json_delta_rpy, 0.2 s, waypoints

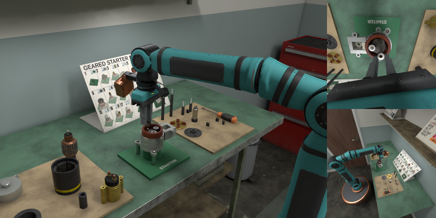R 595 19 160, 0 0 -100, -8 100 0, 20. Base. Camera 8 739 654, 52 -73 -44, -80 -59 4

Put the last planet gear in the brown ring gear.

{"arm": {"position": {"x": 0.6, "y": -0.8, "z": -3.6}, "grip": 0.09}, "base": {"forward": 0.0, "left": -0.2, "turn_left": 0.0}}
